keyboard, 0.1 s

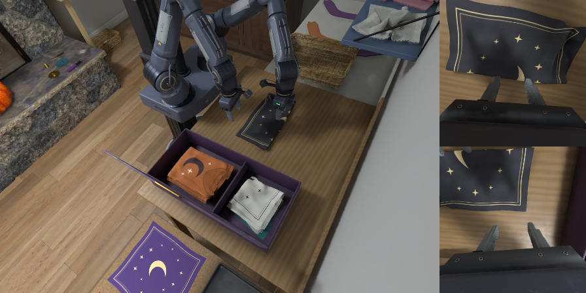R -21 824 747, 11 99 1, -47 6 -88, 59. L 178 863 765, -1 100 0, 48 0 87, 50. Base. Camera 936, -9 82 57, 99 10 0

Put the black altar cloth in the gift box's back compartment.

R> f1 w2 e1 L> f2 s3 e1
